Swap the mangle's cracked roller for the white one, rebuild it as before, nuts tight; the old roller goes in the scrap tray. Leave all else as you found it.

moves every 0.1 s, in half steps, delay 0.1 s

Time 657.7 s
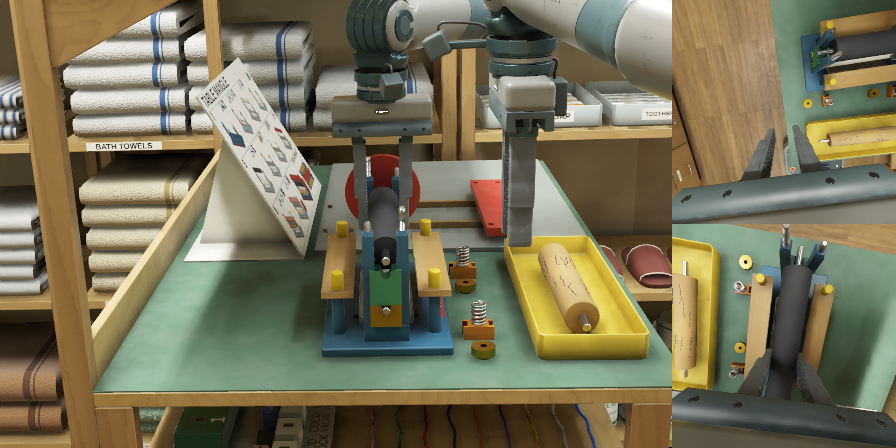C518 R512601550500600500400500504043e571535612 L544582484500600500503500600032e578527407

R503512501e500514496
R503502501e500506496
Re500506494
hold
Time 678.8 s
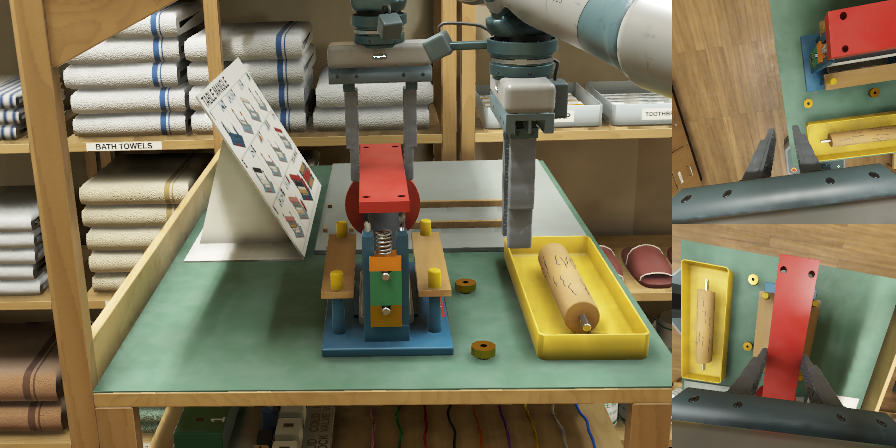C518 R511581546500600501400500504057e571522606 L544583483499600500505500600031e578527406

R504500500
hold
hold
hold
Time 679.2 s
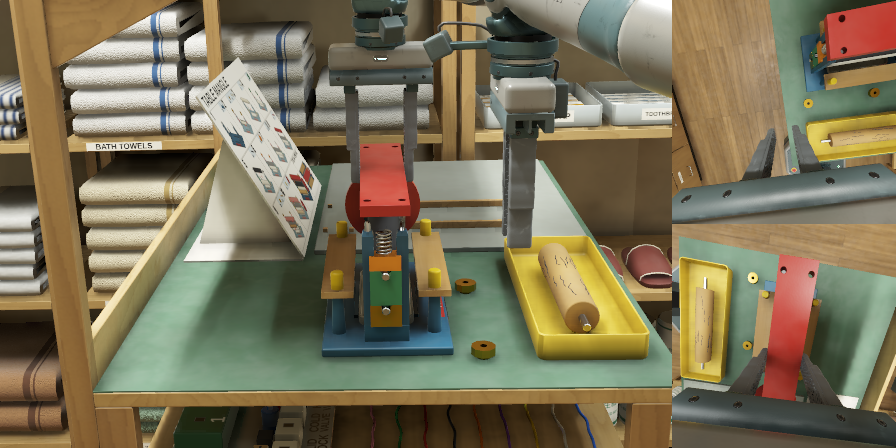C518 R511582546500600501400500503057e571522606 L544583483499600500505500600031e578527406

R503508501
R503520501
R503528501e498518501
R504528500e498518501
R503524501e500514500
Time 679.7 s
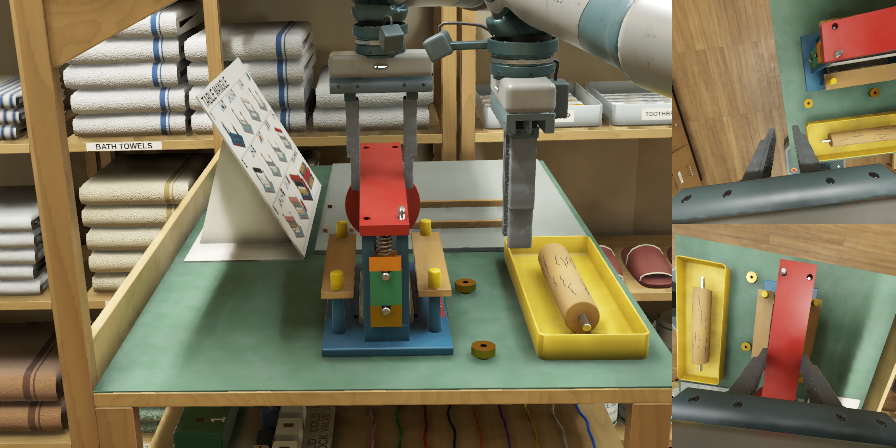C518 R512585546500600500400500504057e571524607 L544583483499600500505500600031e578527406

R503518501
hold
hold
hold
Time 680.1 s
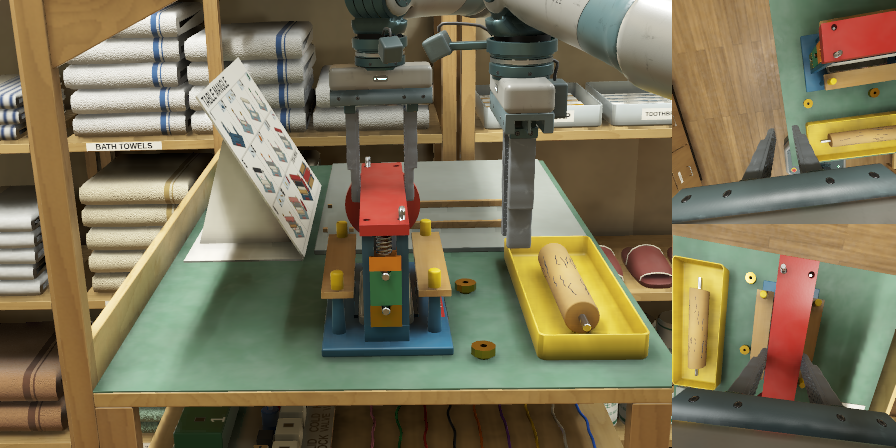C518 R512588545500600498400500504058e571525608 L544583483499600500505500600031e578527406

hold
R503500501502500499516
hold
hold
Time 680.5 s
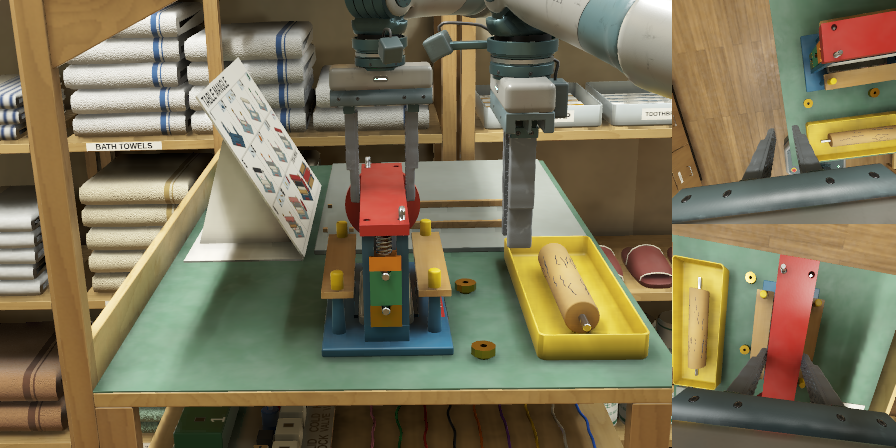C518 R512588545500600499400500504073e571525607 L544583483499600500505500600031e578527406

hold
R501492504 L500500511500500500511
R503480503 L498502522
R503456503 L491510546
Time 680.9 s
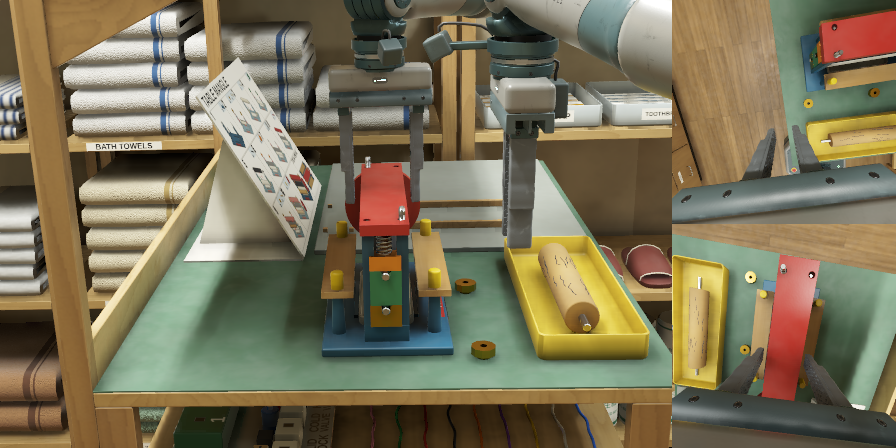C518 R511588545500600499400500504073e571525607 L544583484499600500505500600042e577527408

R503430503 L484520572500498500500e459504562
R508416504501508502500 L481536588
R517418506500522500500 L483552585
R532440512500544500468 L488572566500500500500
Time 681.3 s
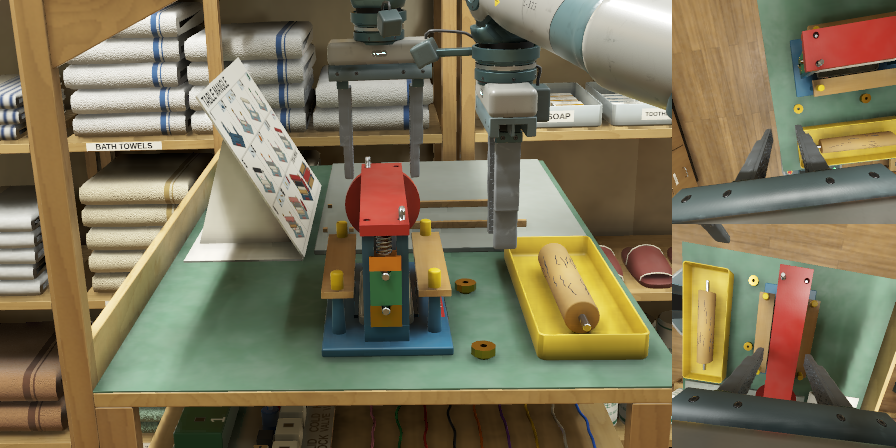C518 R512577546500600500400500506073e572518607 L541587496500600500504500600042e570529419

R547466517500568500500e512476538 L493586543
R560492523500586500500 L496584525
R567506524500598500500 L500568511
R569516526499602498500 L502544506
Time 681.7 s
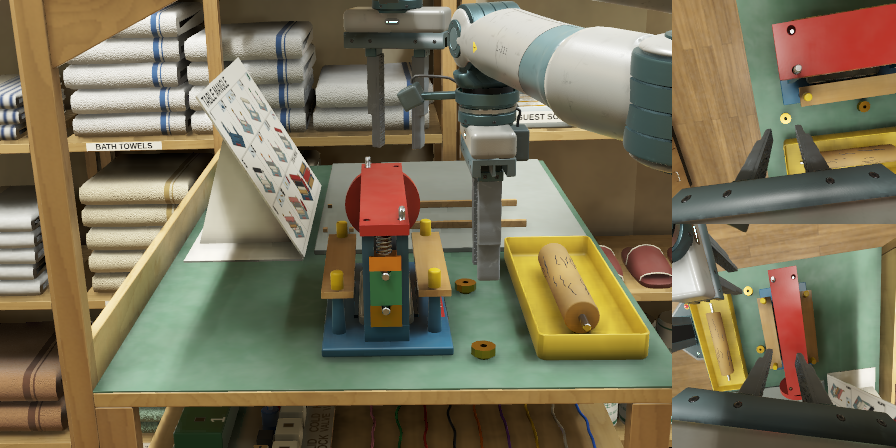C518 R520571548499600500412499547041e574514616 L539602503500600500504500600042e567537424

R571526525499604498500e516504556
R569540526499602498500
R567558524499598498500
R559576521499588498500
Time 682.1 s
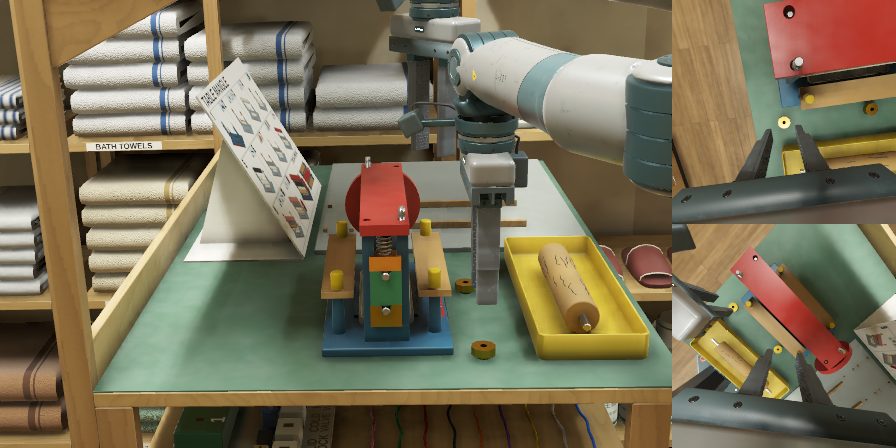C518 R532576553499600500457499590041e577515626 L539606504500600500504500600042e567539424

R551596517499574498500
R536604512499554498500
R525608510499534498500e499558515
R515594505499518498500
